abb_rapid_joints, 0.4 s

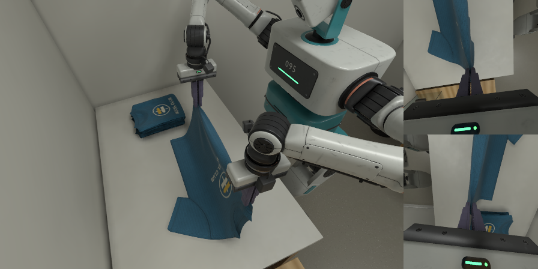R joints 134 37 -123 114 -63 73 -23, 407 -163 198, 5 -1 -100, 100 -5 5, 6. L joints 128 54 -118 111 -71 84 -42, 429 260 196, 5 0 -100, -100 5 -5, 4. Torso joints 313. Base. Camera 610 458 747, -21 -63 -75, -92 38 -6
T_ROB_R: MoveAbsJ [133.7,36.8,-123.2,114.1,-62.8,73.1,-23.2], vmax, fine, tool0;
T_ROB_R: g_MoveTo 6.3;
T_ROB_L: MoveAbsJ [127.6,53.7,-118.5,110.8,-71.2,83.6,-42.1], vmax, fine, tool0;
T_ROB_L: g_MoveTo 3.7;
Set_torso [313.1];
Set_base [0.0,0.0,0.0];

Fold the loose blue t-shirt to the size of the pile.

T_ROB_R: MoveAbsJ [139.5,36.4,-121.0,115.1,-58.5,76.4,-20.3], vmax, fine, tool0;
T_ROB_R: g_MoveTo 6.6;
T_ROB_L: MoveAbsJ [131.8,55.2,-115.8,110.2,-68.6,88.3,-44.9], vmax, fine, tool0;
T_ROB_L: g_MoveTo 0.2;
Set_torso [311.7];
